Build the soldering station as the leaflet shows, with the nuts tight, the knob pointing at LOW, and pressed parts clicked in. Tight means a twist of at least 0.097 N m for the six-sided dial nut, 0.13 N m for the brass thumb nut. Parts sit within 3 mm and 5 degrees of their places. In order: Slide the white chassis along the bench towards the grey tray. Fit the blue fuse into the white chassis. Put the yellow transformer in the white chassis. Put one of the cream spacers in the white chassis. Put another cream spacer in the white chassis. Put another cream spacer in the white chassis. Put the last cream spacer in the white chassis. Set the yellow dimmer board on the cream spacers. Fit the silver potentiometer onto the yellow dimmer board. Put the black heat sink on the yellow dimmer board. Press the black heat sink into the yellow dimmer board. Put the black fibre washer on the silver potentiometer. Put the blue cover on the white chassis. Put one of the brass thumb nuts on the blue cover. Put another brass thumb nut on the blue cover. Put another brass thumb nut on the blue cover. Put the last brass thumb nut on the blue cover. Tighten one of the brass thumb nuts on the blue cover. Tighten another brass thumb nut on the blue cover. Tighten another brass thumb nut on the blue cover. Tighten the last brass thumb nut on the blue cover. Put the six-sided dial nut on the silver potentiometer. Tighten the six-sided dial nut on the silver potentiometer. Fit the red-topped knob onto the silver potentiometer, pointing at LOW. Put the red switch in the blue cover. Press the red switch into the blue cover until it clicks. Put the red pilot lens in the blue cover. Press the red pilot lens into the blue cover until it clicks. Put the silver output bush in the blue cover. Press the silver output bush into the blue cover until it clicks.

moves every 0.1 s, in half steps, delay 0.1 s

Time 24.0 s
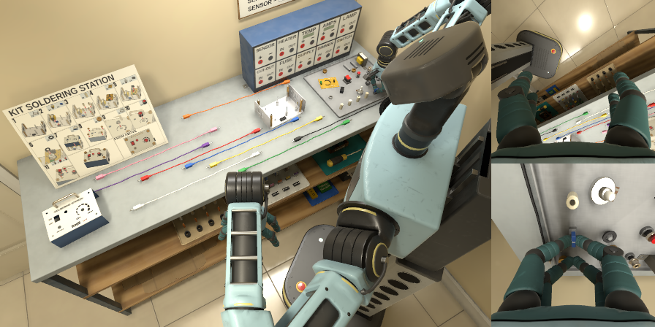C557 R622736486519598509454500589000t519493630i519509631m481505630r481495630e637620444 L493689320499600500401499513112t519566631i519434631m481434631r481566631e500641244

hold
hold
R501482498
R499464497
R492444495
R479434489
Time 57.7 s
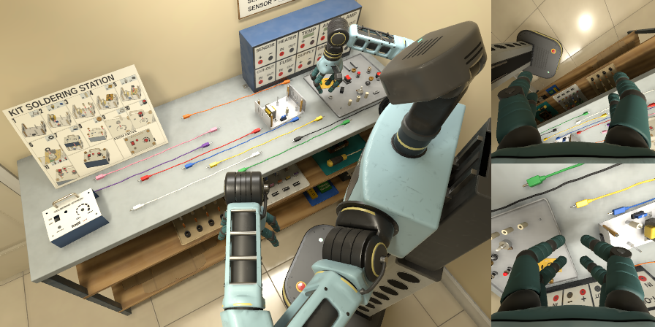C557 R565716470496600498401496485021t519481631i519519631m481518631r481482631e638679450 L493689320500600500401500513112t519566631i519434631m481434631r481566631e500641244

R629566524503528492500
R585572515501518494500
R550562507
R524540503
R510520499
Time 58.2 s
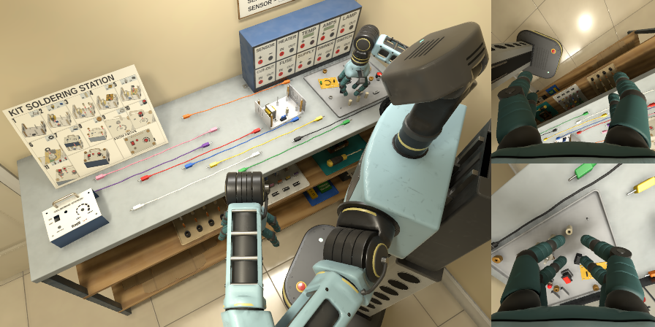C557 R588727474499600499400499502021t519481631i519519631m481518631r481482631e651686432 L493689320499600500401500513112t519566631i519434631m481434631r481566631e500641244

hold
hold
hold
R500512500
R500524500
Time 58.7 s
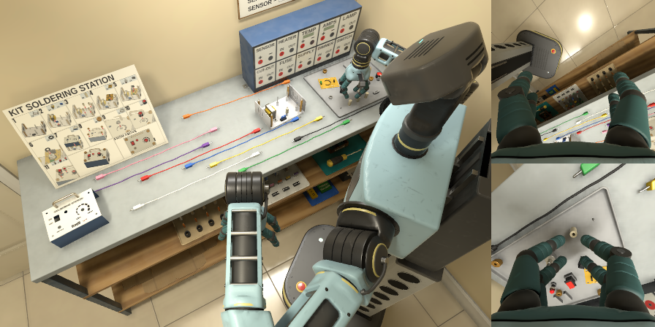C557 R590730474500600500400500503021t519481631i519519631m481518631r481482631e651687431 L493689320499600500401499513112t519566631i519434631m481434631r481566631e500641244

R499534497
R499536497501500498500
R501526498
R501514498
hold
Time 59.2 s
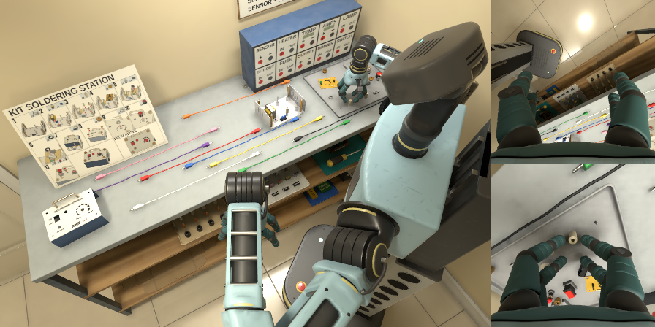C557 R589736474501600500400501503021t519481631i519519631m481518631r481482631e651687431 L493689320499600500401499513112t519566631i519434631m481434631r481566631e500641244

Rt500506500i500494500m500495500r500505500
hold
Rt500506500i500494500m500495500r500505500
Rt500506500i500494500m500495500r500505500
Rt500504500i500494500m500495500r500505500
